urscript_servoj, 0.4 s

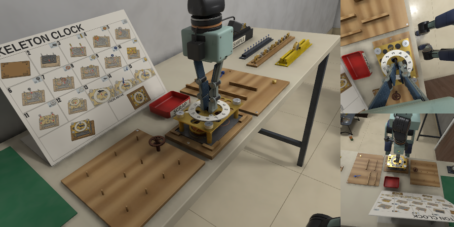R joints -21 28 -25 120 19 36 74, 443 -1 72, 0 0 -100, -100 1 0, 10. Torso joints 343. Base. Camera 130 451 396, 60 -60 -53, -75 -65 -11
servoj([-0.3659, 0.4809, -0.4331, 2.0912, 0.3314, 0.6354, 1.2894])
rq_move(236)
set_torso([0.343])
set_base([0.000, 0.000, 0.0000])

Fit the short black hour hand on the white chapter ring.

rq_move(208)
